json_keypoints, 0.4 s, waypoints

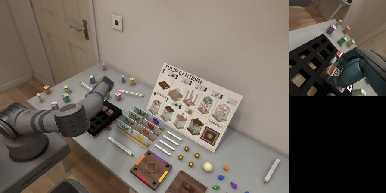R 404 20 879, 1 0 -100, -4 100 0, 26, tips 13 18 104, 17 57 105, 3 57 105. Base. Camera -56 -651 1627, 61 45 -65, 62 -78 5
{"arm": {"points": [402.6, 20.0, 999.0, 404.9, -3.5, 879.0, 403.2, 43.0, 878.9], "thumb": [13.0, 18.3, 104.4], "index": [17.0, 57.5, 105.2], "middle": [3.1, 57.2, 105.3]}, "base": [0.0, 0.0, 0.000]}

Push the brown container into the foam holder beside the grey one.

{"arm": {"points": [403.5, -3.8, 1012.0, 405.2, -34.4, 892.1, 402.9, 26.7, 892.0], "thumb": [13.0, 12.0, 104.4], "index": [17.0, 66.0, 105.3], "middle": [3.0, 66.7, 105.3]}}
